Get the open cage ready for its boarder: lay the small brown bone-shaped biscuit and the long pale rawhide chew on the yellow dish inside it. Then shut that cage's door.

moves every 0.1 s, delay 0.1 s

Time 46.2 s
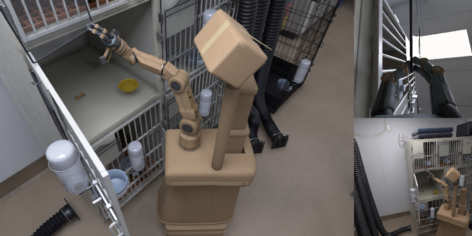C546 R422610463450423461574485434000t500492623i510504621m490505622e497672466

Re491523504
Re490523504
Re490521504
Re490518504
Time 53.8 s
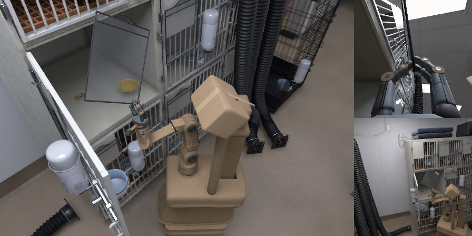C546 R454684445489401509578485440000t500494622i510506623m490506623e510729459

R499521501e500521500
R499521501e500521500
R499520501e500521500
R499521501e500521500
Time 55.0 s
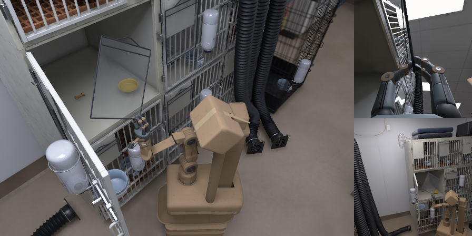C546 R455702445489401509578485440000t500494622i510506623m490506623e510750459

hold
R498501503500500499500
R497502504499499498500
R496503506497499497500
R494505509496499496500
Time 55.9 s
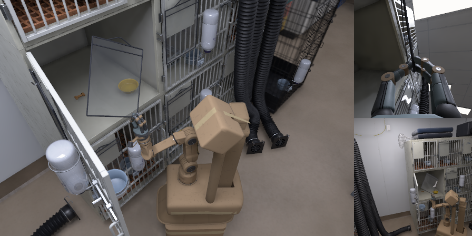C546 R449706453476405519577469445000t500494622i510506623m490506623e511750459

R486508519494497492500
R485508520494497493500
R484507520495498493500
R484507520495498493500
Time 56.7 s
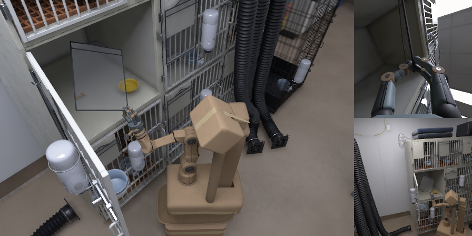C546 R436712469457414528574448456000t500494622i510506623m490506623e512750459

R483506520496497494500
R483506521496497494500
R484506520496498494500
R484506520496498494500
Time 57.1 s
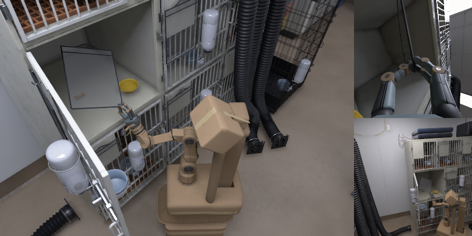C546 R428715477448420531571440462000t500494621i510506623m490506623e510750459

R485506519496497494500
R485505519496497494500
R485505519496498493500
R485505519496498493500
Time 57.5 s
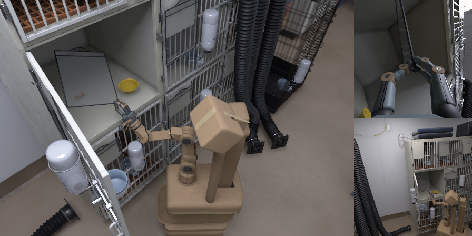C546 R422718485440427533566431469000t500494621i510506623m490506623e508750460

R486505519496497494500
R486505519496497494500
R486505518497498493500
R486504518497498493500
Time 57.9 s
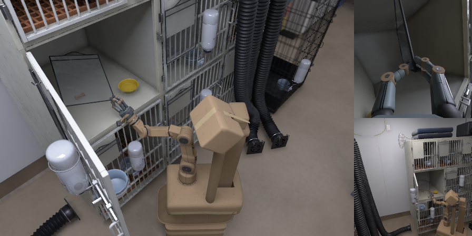C546 R415720494431436534559423476000t500494621i510506623m490507623e505750461

R486504518496498493500
R487504518496497493500
R487504517497497493500
R488504516497498494500
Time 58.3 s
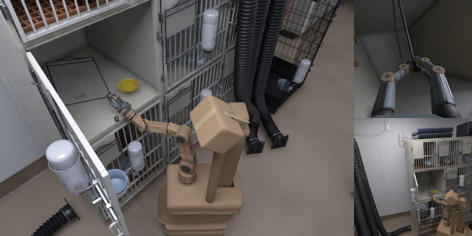C546 R409722501424445534552417482000t500494621i510506623m490507623e502751463

R489504514497498495500
R491503512498499496500
R494502509499499497500
R497501505t500520488i500481489m500480489
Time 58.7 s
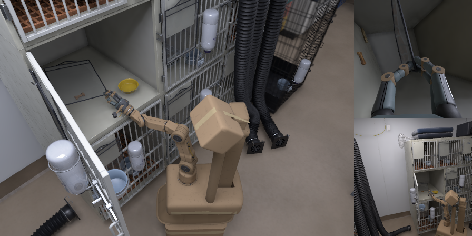C546 R405723506419451534547413485000t500494621i510507623m490507623e500751465

hold
R499500501
hold
hold
hold
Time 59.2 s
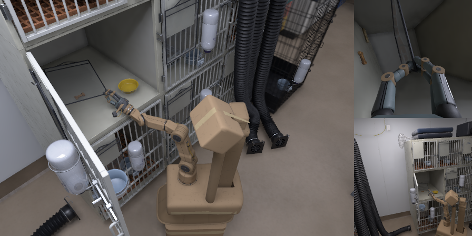C546 R405723506419451534547413485000t500494621i510507623m490507623e499752465

hold
hold
R500500500
hold
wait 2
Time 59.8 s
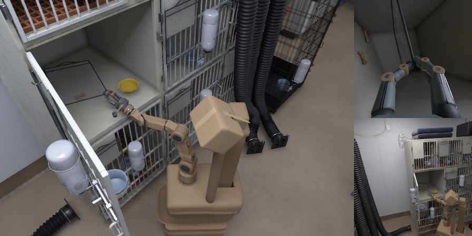C546 R405723506419451534547413485000t500494621i510507623m490507623e499752465

R500499501
R500494501e500494500
R499488501e500487500
R499482501t500519489i500480489e500481500
R499477501e500479500
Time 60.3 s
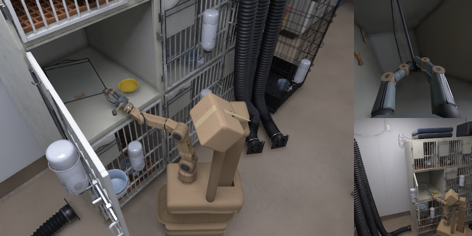C546 R405718506419451534547413485000t500494621i510507623m490507623e499747465

R500474501e500479500
R499476501e500480500
R499478501e500480500
R499480501e500480500
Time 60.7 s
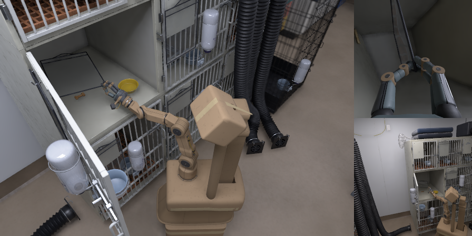C546 R405707506419451534547413485000t500494621i510507623m490507623e499737465

R500482501e501480500
R500482501e501480500
R499481501e500480500
R499480501e500480500
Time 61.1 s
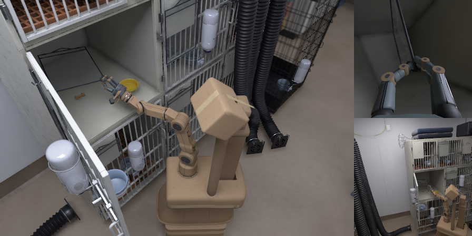C546 R405698506419451534547413485000t500494621i510507623m490507623e499729465

R499479501e500480500
R499479501e500480500
R499481501e500480500
R500483501e501480500
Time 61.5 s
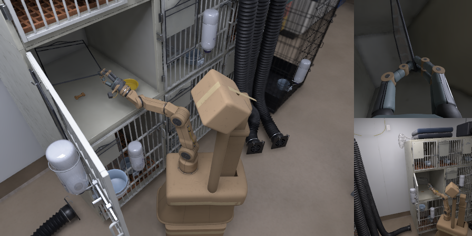C546 R405689506419451534547413485000t500494621i510507623m490507623e499720465

R500487501e501480500
R499493501e500487500
hold
hold
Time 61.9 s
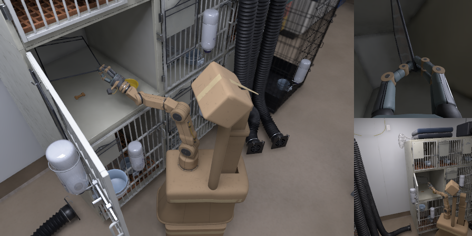C546 R405686506419451534547413485000t500494621i510507623m490507623e499714465

hold
hold
hold
hold
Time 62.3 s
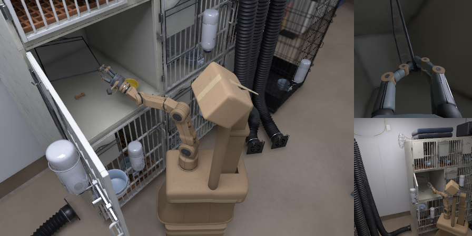C546 R405686506419451534547413485000t500494621i510507623m490507623e499714465

hold
Re501494500
hold
R500501501e500490500
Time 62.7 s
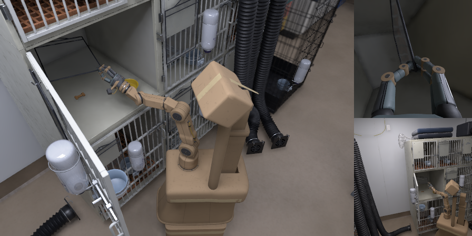C546 R405686506419451534547413485000t500494621i510507623m490507623e499712465

Re500488500
R499501501t500518490i500479488m500480488e499487500
Re499487501
Re498485501
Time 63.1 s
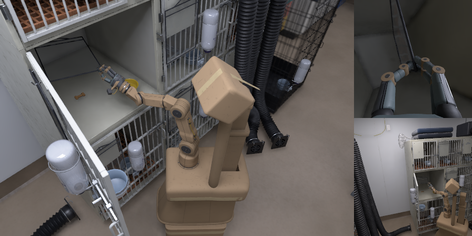C546 R406686506419451534547413485000t500494621i510507623m490507623e499707465

Re498484501
Re497483501
Re496482502
Re496481502
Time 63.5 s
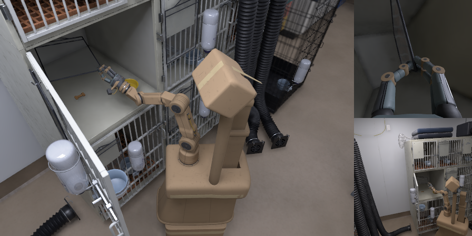C546 R406686506419451534547413485000t500494621i510507623m490507623e498699466

Re495481502
Re494482503
Re494482503
Re493482503
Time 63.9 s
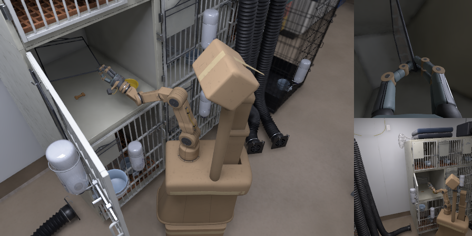C546 R406686506419451534547413485000t500494621i510507623m490507623e495691467

Re492482503
Re491483504
Re491483504
Re491484504
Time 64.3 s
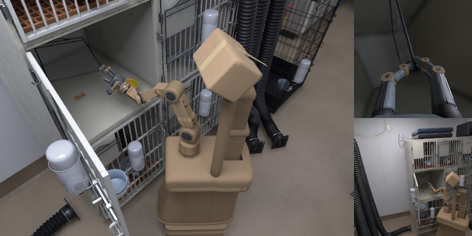C546 R405686506419451534547413485000t500494621i510507623m490507623e491684469

Re491485504
Re490486504
Re490486504
Re489487505
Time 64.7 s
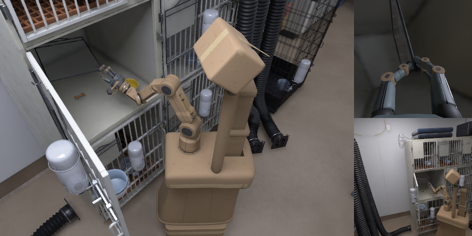C546 R405686506419451534547413486000t500494621i510507623m490507623e487678471

Re489487505
Re489487505
Re489488505
Re489489505
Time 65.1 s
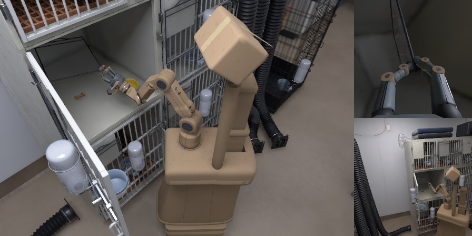C546 R405686506419451534547413485000t500494621i510507623m490507623e482672473

R499499501e492491503
Re494494502
Re495495501
R500499501
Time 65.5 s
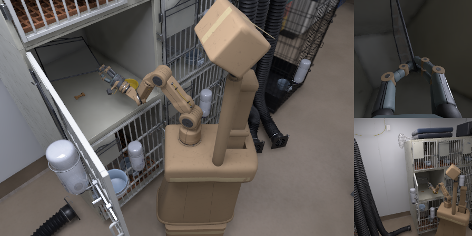C546 R405686506419451534547413486000t500494621i510507623m490507623e479670474

Re498497501
hold
hold
hold
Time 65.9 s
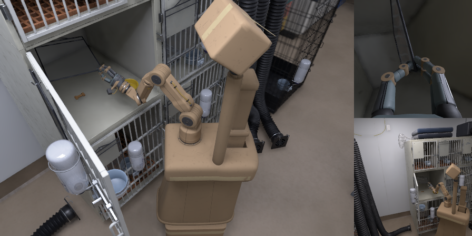C546 R405686506419451534547413486000t500494621i510507623m490507623e478669475

Rt500518491i500478487m500479488
hold
hold
R497501502499500499500
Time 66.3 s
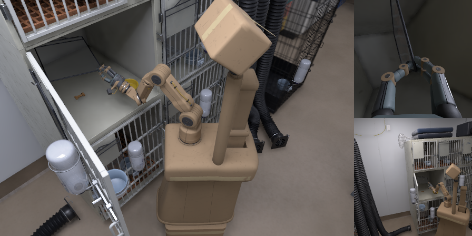C546 R405686506419451534547413486000t500494622i510506623m490506623e478669475

R495503503
R491506505499500498500
R487509508498500497500
R482512511497500496500
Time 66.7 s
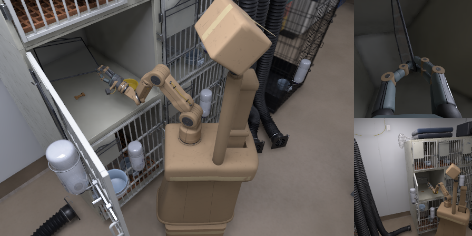C546 R402688508418455535544411487000t500494622i510506623m490506623e476671476

R479515512497500495500
R478516513497501494500
R478516513497501494500
R478516512496500494500
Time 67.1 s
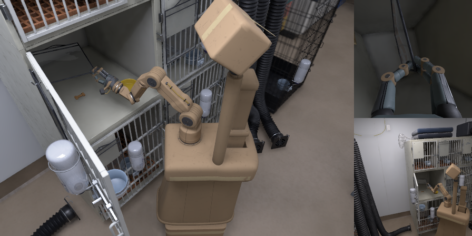C546 R392695513415463537537407491000t500494622i510506623m490506623e472676478

R479517512496500494500
R480516512496500494500
R480516511496500494500
R480516510496501495500
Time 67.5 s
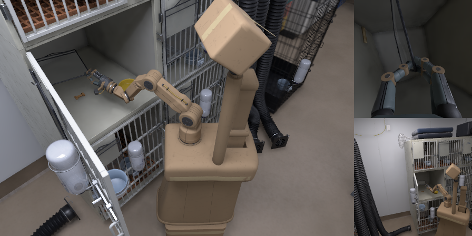C546 R383702518412473539528404497000t500494622i510506623m490506623e468682480

R481515509496501495500
R482515509496500494500
R482515509496500495500
R482515509496500495500
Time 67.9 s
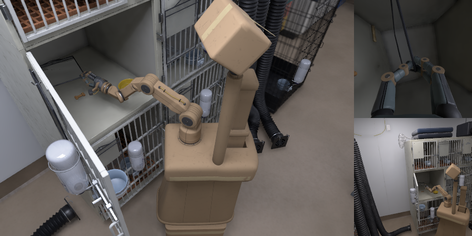C546 R375709522411482541521402502000t500494622i510506623m490506623e464688481

R483515508496500495500
R483515508496500495500
R483514508497500495500
R486512507497501496500
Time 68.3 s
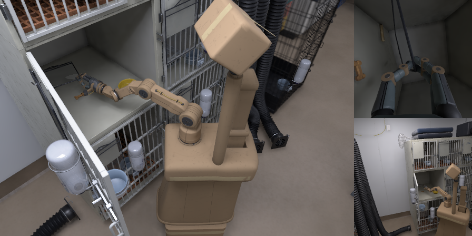C546 R367716526410491542514401507000t500494622i510506623m490506623e461697482

R490510505497501497500
R493507503498500498500
R495504502
hold
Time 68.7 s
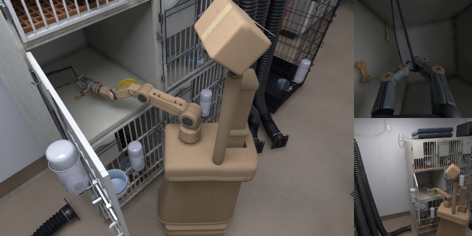C546 R363719527410495543510401510000t500494622i510506623m490506623e460703483

R500500501500500500500
hold
hold
R500501502499499500500
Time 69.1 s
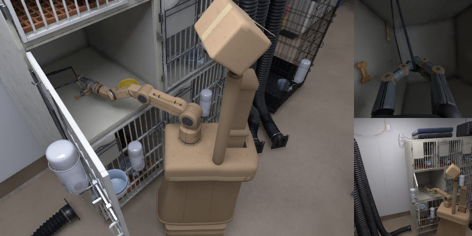C546 R363720527410495543510401510000t500494622i510506623m490506623e460703483

R500504504
R500508506498498500500
R500511507497497500500
R501512505497498500500
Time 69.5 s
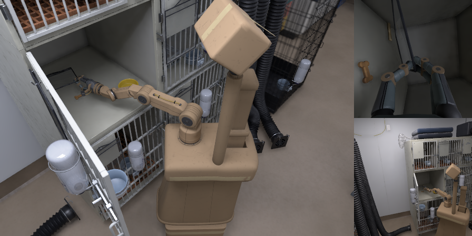C546 R363723530408497540509401514000t500493622i510506623m490506623e460706485

R501513502
R501513501499500500500
R501511500498500498500
R502508500497499495500
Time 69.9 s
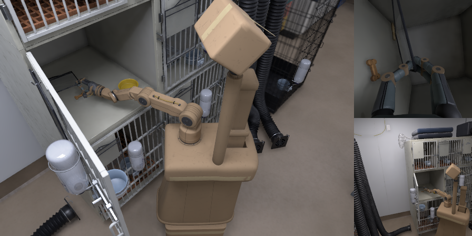C546 R364729530408501539507402517000t500493622i510506623m490506623e460709485

R501505500496498492500
R501503500495497490500
R501503500495497490500
R501504500496498490500
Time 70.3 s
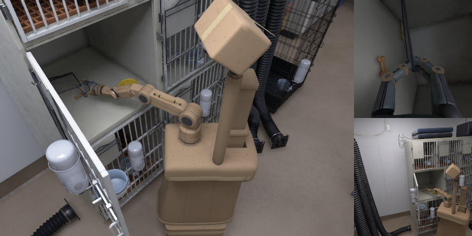C546 R364731529408514536494403523000t500493622i510505622m490505622e461705486

R501504500496498491500t500520489i500480488m500482489
R501503499496497492500
R501503500497498493500
R501502501498499494500
